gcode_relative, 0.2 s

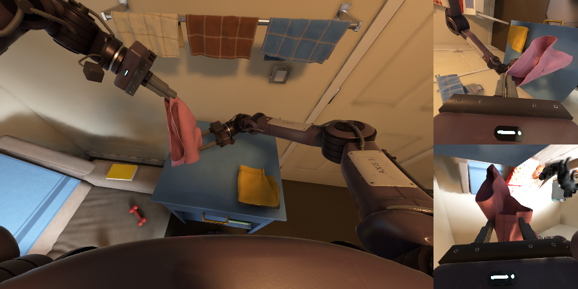R 512 66 210, -37 91 -17, -93 -37 0, 56. L 480 119 467, 0 -71 -71, 0 71 -71, 2. Base. Camera 131 0 704, 60 -1 -80, -2 -100 0

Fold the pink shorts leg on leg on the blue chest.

T2 G91 G1 X0.0 Y0.0 Z0.0 A0.0 B0.0 C0.0 S4.4
